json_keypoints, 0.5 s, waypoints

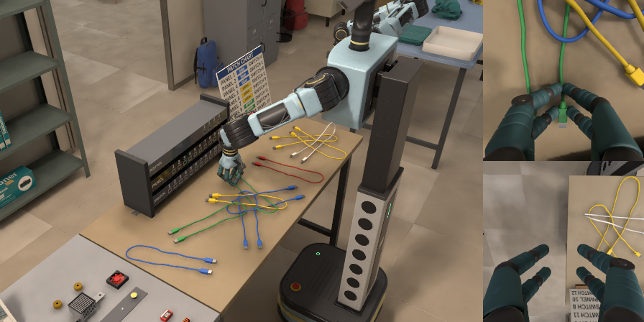R 272 -422 235, 0 0 -100, 0 100 0, 37, tips 19 -27 131, 19 27 131, -19 27 131, -19 -27 131. L 425 216 16, 0 1 -100, 37 93 1, 0, tips 18 5 132, 19 -9 132, -19 -13 131, -19 11 131. Base. Camera -419 1483 1219, 43 -69 -59, -85 -53 0
{"right": {"points": [271.9, -422.5, 355.5, 271.8, -450.8, 235.4, 271.5, -393.3, 235.6], "thumb": [18.6, -27.0, 131.1], "index": [18.6, 26.7, 130.8], "middle": [-18.6, 26.7, 130.8], "ring": [-18.6, -26.7, 130.8]}, "left": {"points": [424.6, 215.0, 136.1, 428.3, 225.4, 16.2, 420.9, 206.8, 16.0], "thumb": [18.5, 5.3, 132.4], "index": [18.6, -8.8, 132.2], "middle": [-18.6, -12.5, 130.6], "ring": [-18.6, 10.8, 130.6]}, "base": [0.0, 0.0, 0.000]}

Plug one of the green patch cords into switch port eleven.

{"right": {"points": [272.0, -422.4, 355.4, 272.4, -450.9, 235.3, 272.2, -393.3, 235.4], "thumb": [18.6, -27.6, 131.3], "index": [18.6, 26.7, 130.7], "middle": [-18.6, 26.7, 130.7], "ring": [-18.6, -26.7, 130.7]}, "left": {"points": [423.2, 189.7, 171.9, 426.3, 199.3, 51.9, 419.1, 180.6, 51.9], "thumb": [18.5, -28.2, 106.7], "index": [18.6, 36.3, 92.1], "middle": [-18.6, 29.5, 96.8], "ring": [-18.6, -31.5, 95.9]}, "base": [-0.1, -0.1, 0.000]}
